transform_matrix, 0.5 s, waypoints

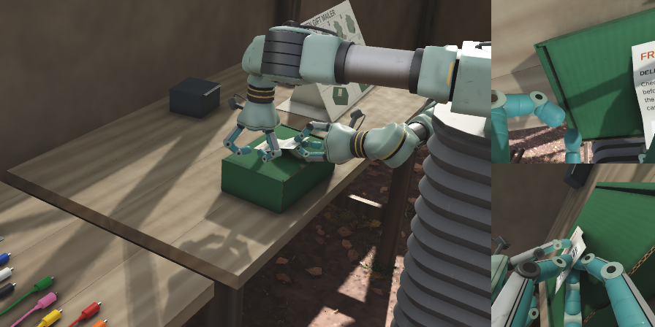R 521 -10 895, 95 -6 -31, -31 1 -95, 0, tips 0 -9 146, 5 2 146, -6 3 146. L 573 105 873, -3 10 -99, 24 -96 -10, 83, tips 0 111 126, 16 -9 108, -16 -10 108. Base. Camera -81 1155 1539, 48 -74 -48, -83 -56 5
right matrix: -0.063 -0.307 0.950 0.521 -0.998 0.008 -0.063 -0.010 0.012 -0.952 -0.306 0.895; gripper: 0.000; thumb: 0.000 -0.009 0.146; index: 0.005 0.002 0.146; middle: -0.006 0.003 0.146
left matrix: 0.970 0.242 -0.025 0.573 0.244 -0.965 0.098 0.105 -0.001 -0.101 -0.995 0.873; gripper: 0.083; thumb: 0.000 0.111 0.126; index: 0.016 -0.009 0.108; middle: -0.016 -0.010 0.108
base: 0.000 0.000 0.000

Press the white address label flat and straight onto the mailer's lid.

right matrix: -0.063 -0.306 0.950 0.521 -0.998 0.009 -0.063 -0.010 0.011 -0.952 -0.305 0.895; thumb: 0.000 0.003 0.139; index: -0.009 -0.006 0.136; middle: 0.008 -0.005 0.135
left matrix: 0.970 0.244 -0.020 0.573 0.245 -0.965 0.098 0.105 0.005 -0.100 -0.995 0.867; gripper: 0.084; thumb: 0.000 0.111 0.127; index: 0.016 -0.010 0.108; middle: -0.017 -0.009 0.108
base: 0.001 0.000 0.000
